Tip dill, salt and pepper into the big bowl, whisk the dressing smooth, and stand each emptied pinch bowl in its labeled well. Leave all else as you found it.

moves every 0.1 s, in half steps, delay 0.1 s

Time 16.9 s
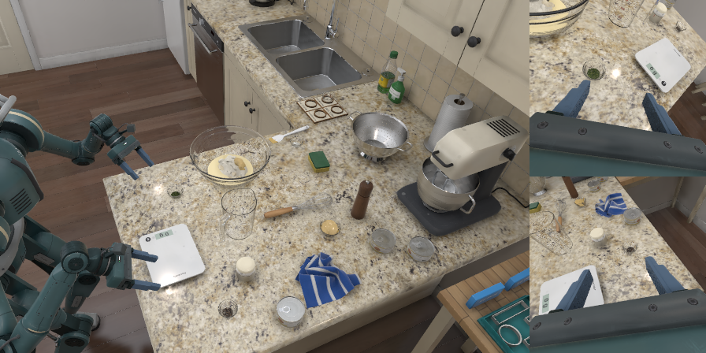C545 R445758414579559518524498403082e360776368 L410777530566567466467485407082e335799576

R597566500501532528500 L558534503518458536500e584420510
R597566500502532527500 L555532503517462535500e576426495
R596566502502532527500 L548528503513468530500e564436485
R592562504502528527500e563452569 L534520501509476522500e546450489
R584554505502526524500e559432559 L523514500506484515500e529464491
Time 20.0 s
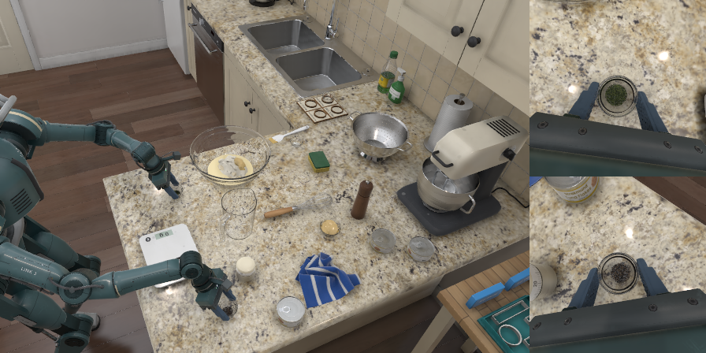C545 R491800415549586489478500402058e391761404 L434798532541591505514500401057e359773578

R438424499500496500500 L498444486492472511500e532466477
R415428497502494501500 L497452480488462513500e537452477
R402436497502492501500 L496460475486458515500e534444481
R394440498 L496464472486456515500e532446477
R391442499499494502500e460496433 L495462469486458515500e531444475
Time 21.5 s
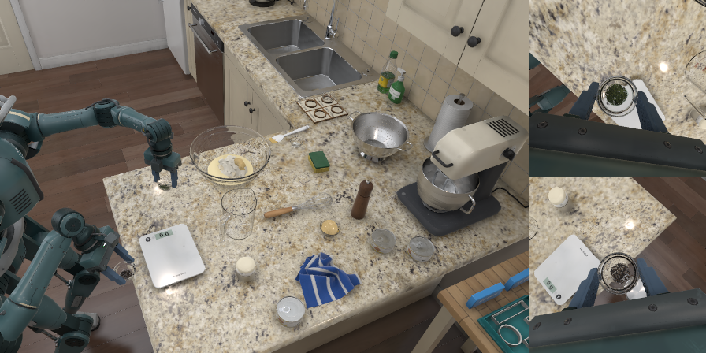C545 R422755414550586495491500400058e363745359 L431766507500600494594498467057e376734558

R499500502 L500490490496488505500e498488493
L500498497499496502500
hold
hold
hold
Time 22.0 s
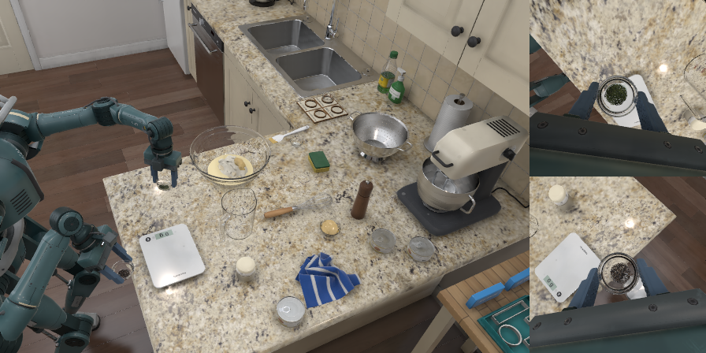C545 R421755414550587495491500400058e363745359 L431764506498600491597500474057e376731556

hold
hold
B500501499
B499504497
B497508495
B496512493
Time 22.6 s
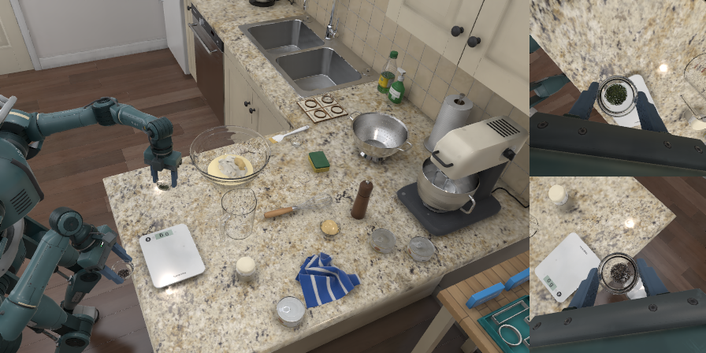C545 R421755414550587495491500400058e362745360 L431764506498600491596500474057e377731557

L499498502 B494515491
R500500500 B493518489
B492521487
B492524485
B491526483
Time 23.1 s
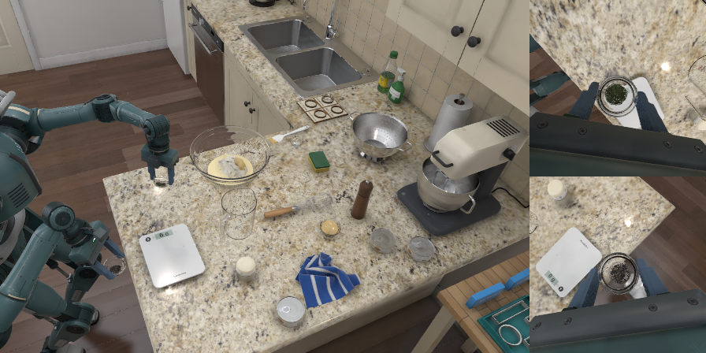C545 R414755417550587493487500401058e353745365 L428764509497600491595500470057e375731562

B490529482
B489531480
B488533479
B487535478
B487537477
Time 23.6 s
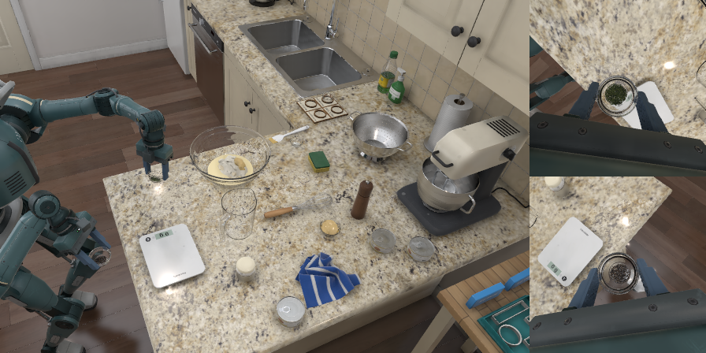C545 R402755424549587490480500402058e338745377 L422764515497600491593500463057e373731571

B487538476
B486538476
B486539475
B486540475
B486540475
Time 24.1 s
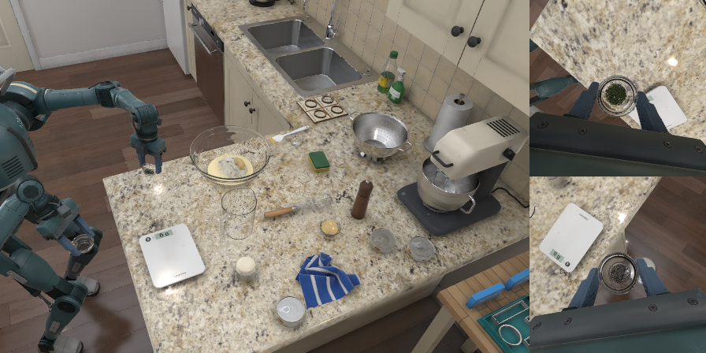C545 R387755435548587486472500404058e319745393 L415764523496600492589500455057e372731583

B486540475
B486539475
B486538476
B487537477
B488536478
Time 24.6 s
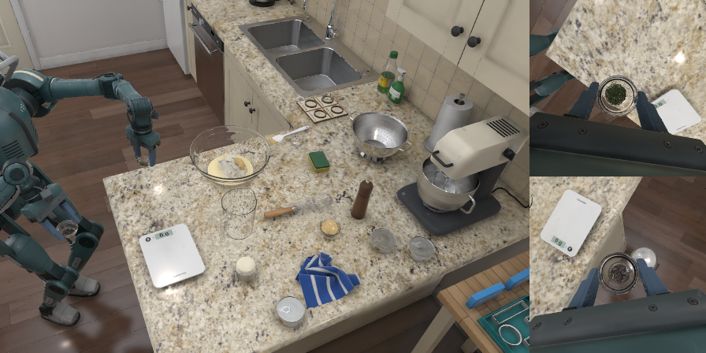C545 R373755447546587481463500407058e301745412 L409764532495600492585500447057e371731596

B488534479
B488532480
B489530481
B490528482
B491525484
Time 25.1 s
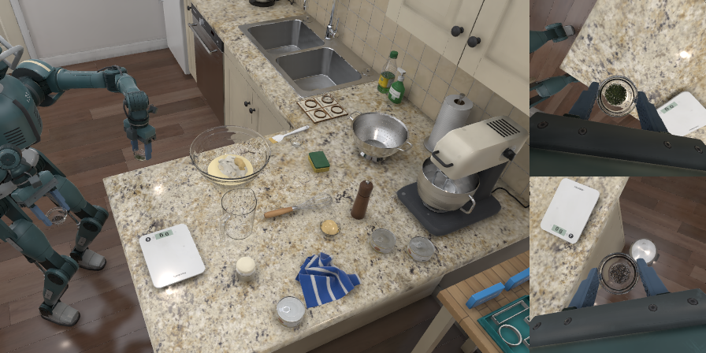C545 R361755459545587477455500411058e285745432 L404764541495600493580500440057e372731609

B492522486
B493519488
B494516490
B496512492
B497509494
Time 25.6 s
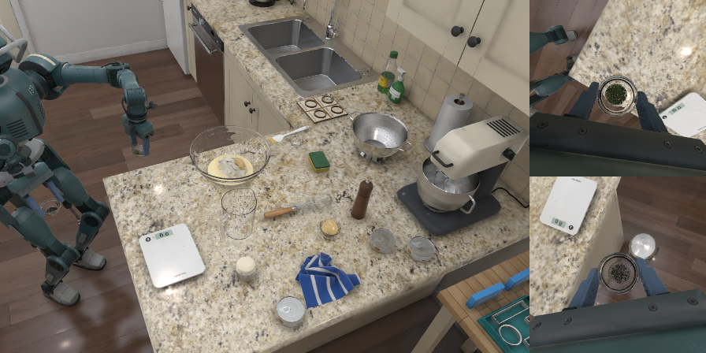C545 R355755466544587475451500413058e279745440 L402764546494600493577500437057e373731614

B498506497
hold
B500501499
B501502498
B502505497
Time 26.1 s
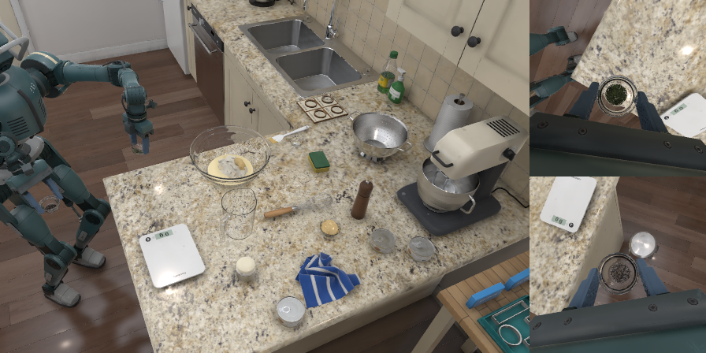C545 R354755468543587475450500413058e278745443 L401764547494600493576500436057e374731616

B503507497
B504509495
B504511494
B505513493
B506515492
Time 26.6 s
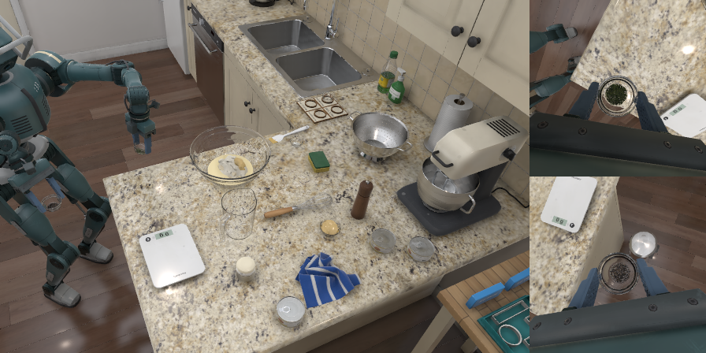C545 R355755470543587474449500414058e278745446 L404764548494600493576500434057e377731618

B507517491
B508519490
B508521489
B509523488
B510524487
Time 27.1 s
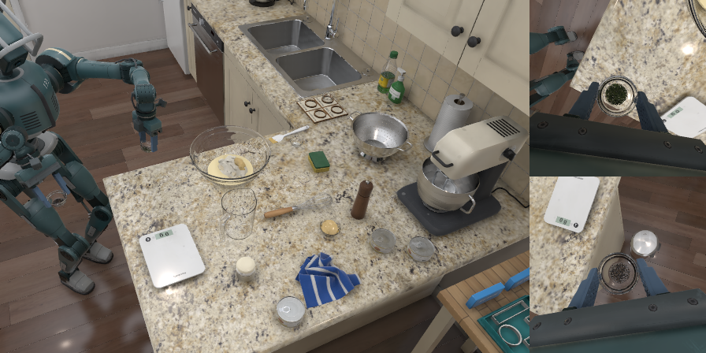C545 R358755475542587473446500416058e281745456 L410764552494600493573500432057e386731623

B511526486
B511527485
B512529485
B513530484
B513532483
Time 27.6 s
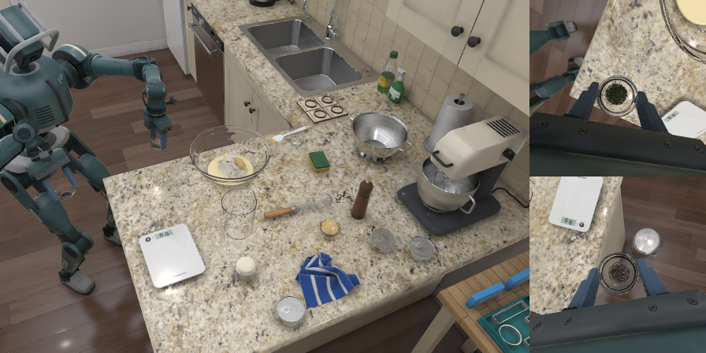C545 R362755483540587470441500419058e284745468 L418764557493600494569500428057e399731629

B514533482
B514534482
B515535481
B515536481
B516537480
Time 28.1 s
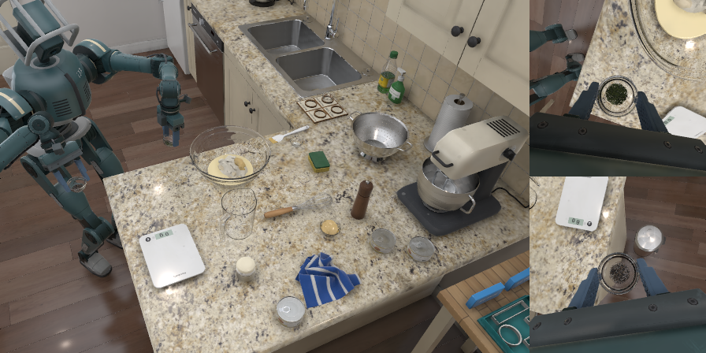C545 R369755492538587468436500423058e290745482 L429764561493600494564500423057e416731635

B516538480
B516539479
B517539479
B517540478
B517540478
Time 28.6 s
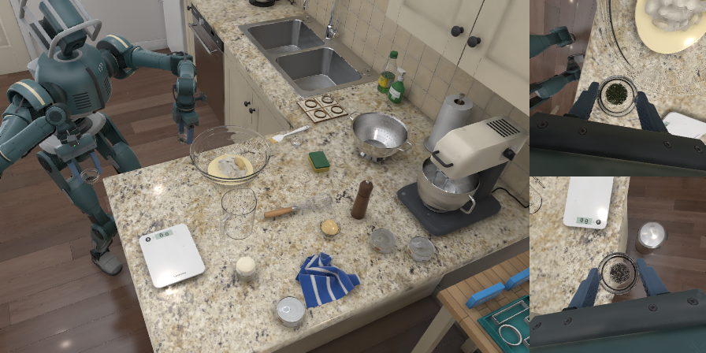C545 R376755500536587465431500428058e296745495 L441764566493600495558500419057e431731639

B517540478
B517541479
B517541478
B517541478
B517540478
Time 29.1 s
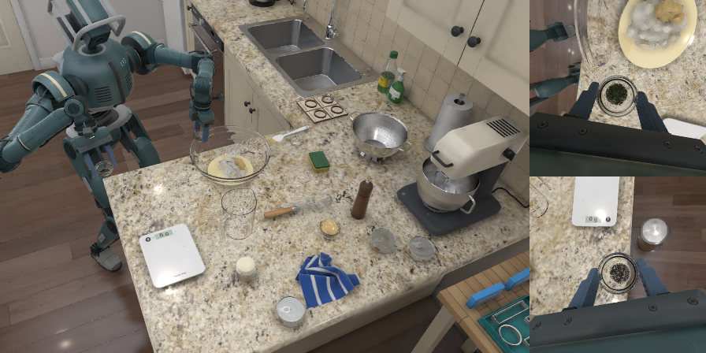C545 R385755511532587462424500435058e306745514 L457764570492600495551500414057e455731644

B517540479
B517540479
B517540479
B517539479
B517539479
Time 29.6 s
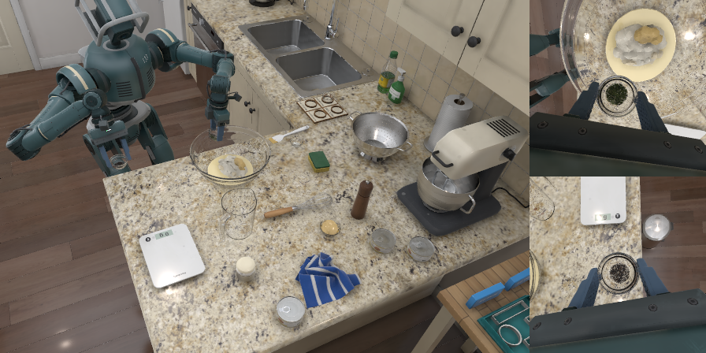C545 R395755519529587459419500441058e316745529 L471764572492600496544500410057e475731647

B516538479
B515537480
B515536481
B515535481
B514533482
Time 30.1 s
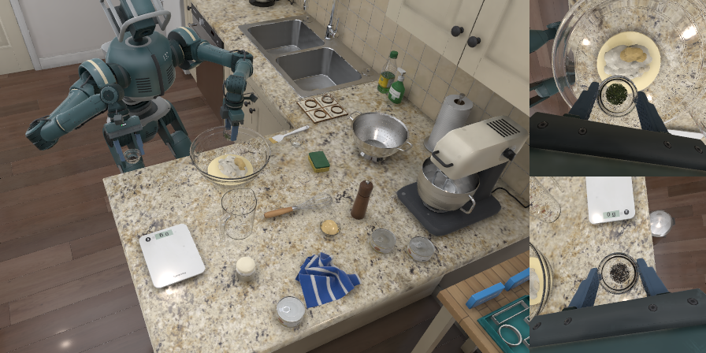C545 R404755526526587457415500447058e325745539 L483764573492600497538500407057e490731647

B513532483
B513531483
B513530484
B512529485
B511527486
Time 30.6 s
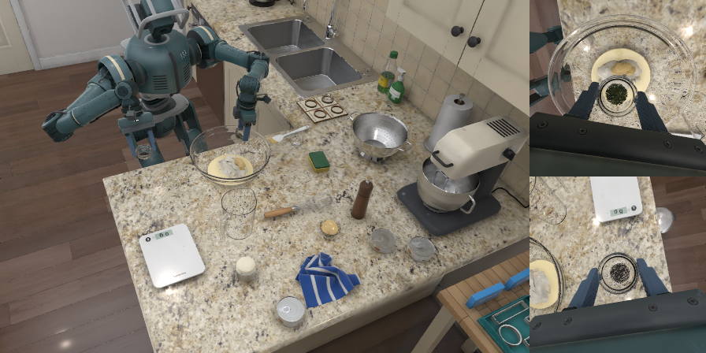C545 R413755531523587456412500453058e336745552 L495764574491600497531500405057e509731647

B510525486
B510524487
B509522488
B508520489
B507518490
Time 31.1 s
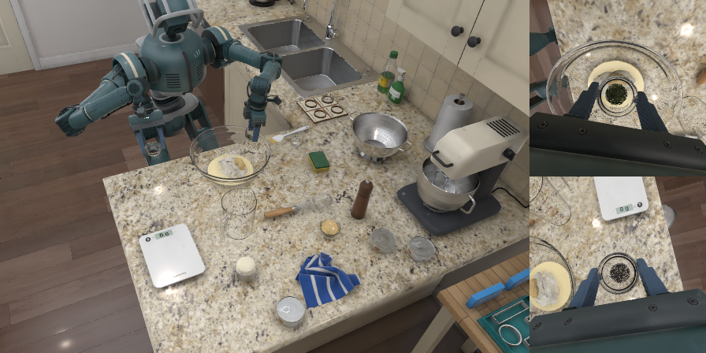C545 R419755535521587455410500457058e342745558 L503764574491600498527500404057e519731646

B507516492
B506514493
B505513493
B504511494
B504508496
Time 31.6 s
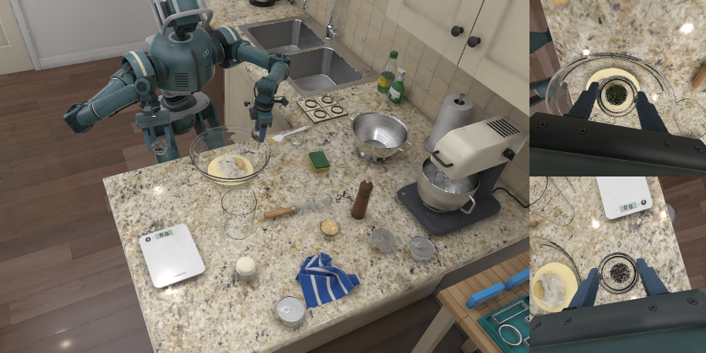C545 R424755538520587454408500460058e348745563 L509764573491600498523500403057e528731645

B503506497
B502504497
hold
hold
hold
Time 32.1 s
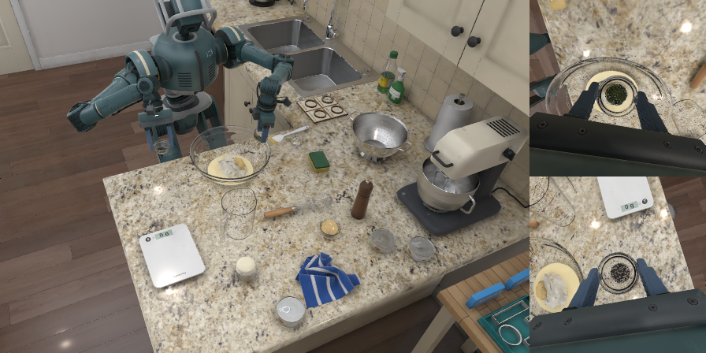C545 R425755538519587454408500461058e349745564 L511764573491600498522500403057e529731645

hold
hold
L479498494498500509500
L456496489496500519500
L436494485493500530500
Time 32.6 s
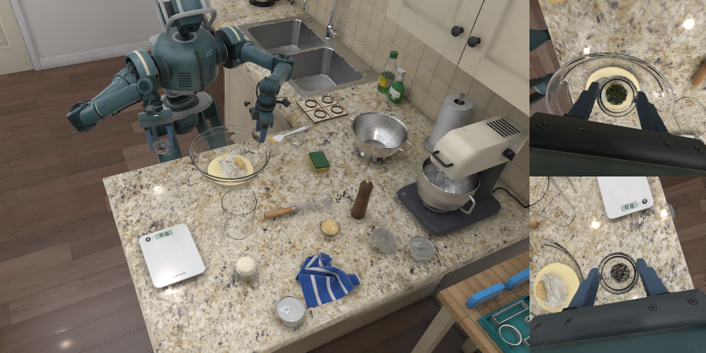C545 R425755538519587454408500461058e349745564 L506764572485599497522500403057e529732644

L429490482491500536500
L427492481491500538500
L430492483490500540500
L436492485492500541500
L445492487492500541500
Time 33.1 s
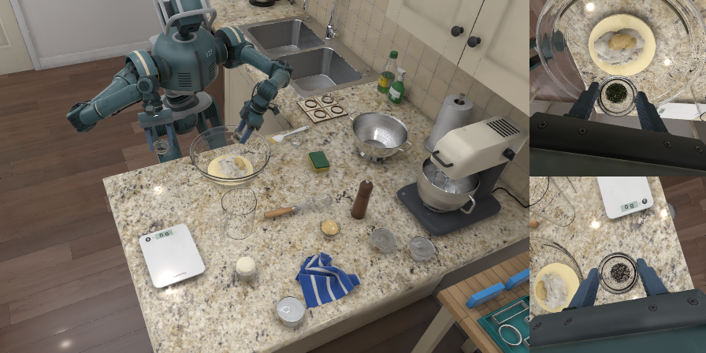C545 R425755538519587454408500461058e349745564 L487761567452587489522500403057e528740643

L454492488490500540500
L460492490490498540500
L468492493490498540500
L476494495491500538500
L488494496491500538500
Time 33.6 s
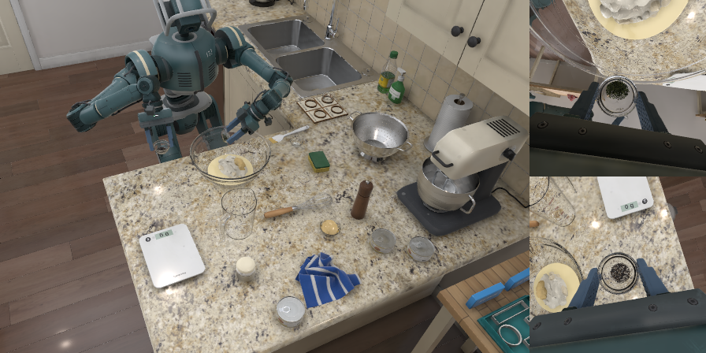C545 R425755538519587454408500461058e349745564 L477759565424562482523500403057e529752644

L497494498492500541500
L504490501490500540500
L508484503490500540500
L508472503490500540500
L509460502491500538500
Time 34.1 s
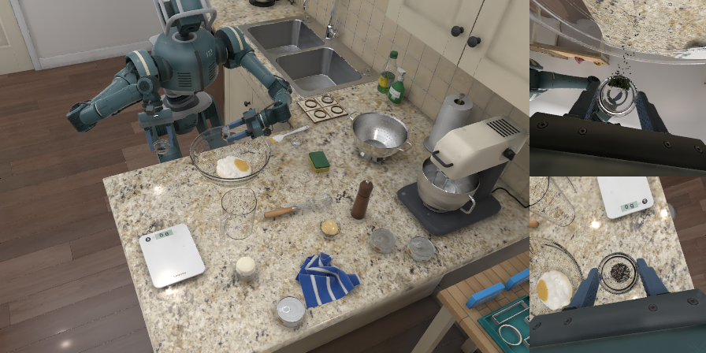C545 R425755538519587454408500461058e349745564 L478755565407528478523500403057e529765648

L509452502491500538500
L508452503491502538500
L506462502493502530500
L504472501494500521500
L503484500
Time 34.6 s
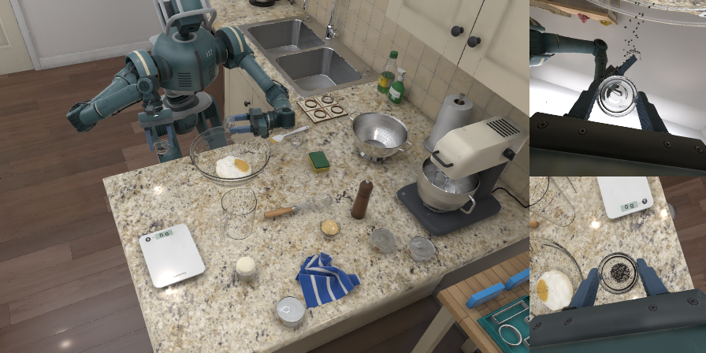C545 R425755538519587454408500461058e349745564 L480745565403500478522500403057e527770648

L500494500499500504500
hold
hold
hold
hold
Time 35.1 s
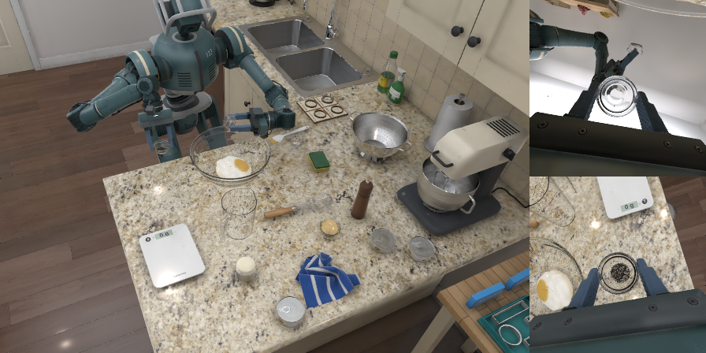C545 R425755538519587454408500461058e349745564 L480744565403496477523500403057e526771648

hold
hold
L514508511500500490500
L530516523500502480500
L553526537499506467500
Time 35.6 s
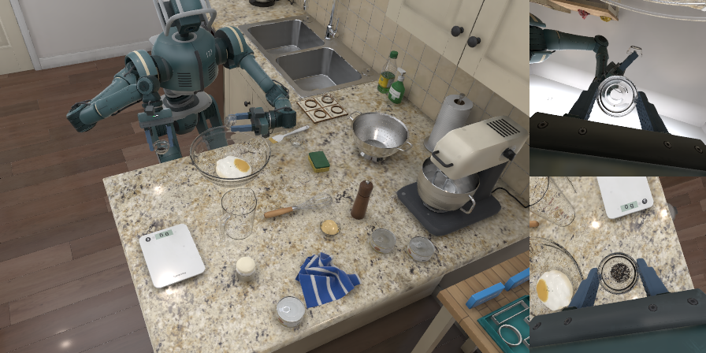C545 R425755538519587454408500461058e349745564 L483746567403503478522498402057e529769650

L569536549499508457500e539470529
L585546560500508450500
L593552566499508444500
L599556568499508444500
L600558567501508446500
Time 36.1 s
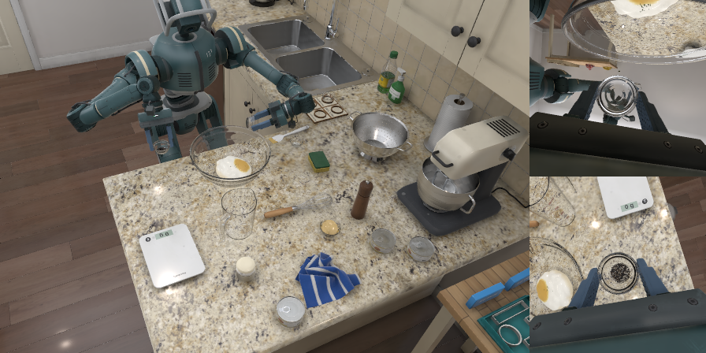C545 R425755538519587454408500461058e349746564 L503757581411542483514490401057e538762658

L600558567499508447500
L601558565499508447500
L601558565499508447500e532472561
L601558565499508447500e529472564
L603558566501508446500
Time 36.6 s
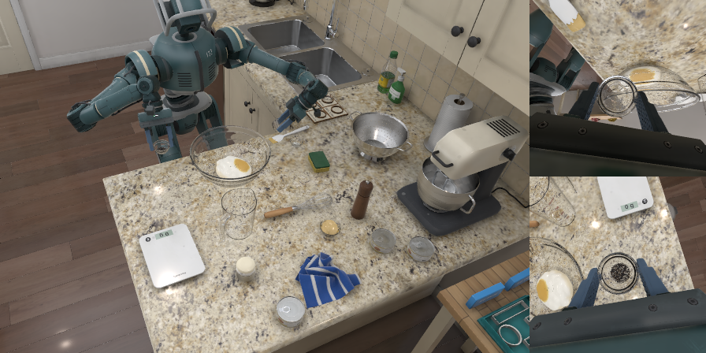C545 R425755538519587454408500461058e349745564 L533774601444582489499486401057e550753677

L602558564501508446500
L602558564499510444500
L602558564499510442500
L600556560500508440500
L595554556500508440500
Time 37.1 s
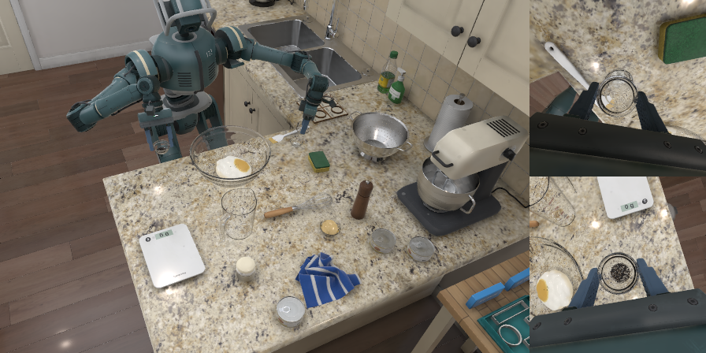C545 R425755538519587454408500461058e349745564 L561789618493599491485490402057e553752695

L584548548499508442500
L569540539498508446500
L550528527499508457500
L536520519499506467500
L525518514500502480500
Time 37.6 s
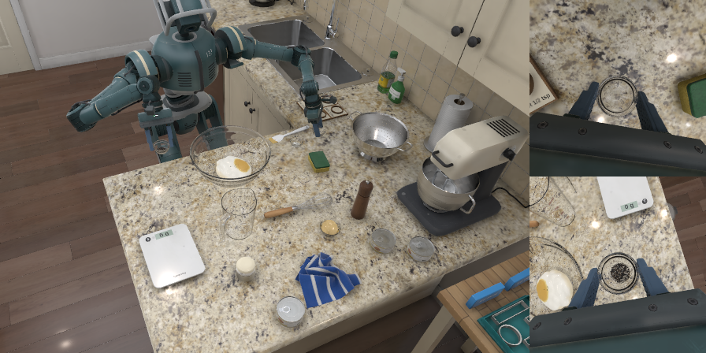C545 R425755538519587454408500461058e349745564 L578799628536593489475499403057e553753708

L519520512499500492500
L514518508500500497500
L508514506500500497500
L502508501
L500504500500500500519
